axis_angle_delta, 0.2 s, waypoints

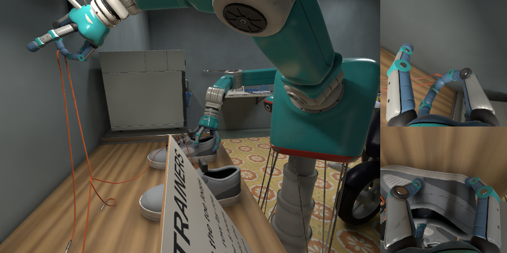R 370 172 53, 9 39 -92, -99 16 -3, 92, tips 0 -57 123, 59 0 123, 0 48 123, -54 0 123. L 576 536 409, 77 36 -53, 49 21 85, 0, tips 0 4 113, 76 0 122, 0 -5 112, -75 0 122. Base. Camera 100 817 364, 43 -85 -30, -89 -45 -3

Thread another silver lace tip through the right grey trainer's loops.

right position: 0.0 0.0 -0.1; rotation: 0.36 0.92 0.15 0.6; gripper: 7.7; thumb: 0.0 3.6 -0.5; index: -4.7 -1.3 -0.8; middle: -0.4 -3.4 -0.8; ring: 4.8 -1.3 -1.4
left position: 0.3 -0.8 2.7; rotation: 0.42 -0.89 0.15 6.7; thumb: 0.0 -1.8 -2.0; index: 0.0 0.0 0.0; middle: 0.0 2.6 -2.9; ring: 0.0 0.0 0.0
base: 0.0 0.0 0.0
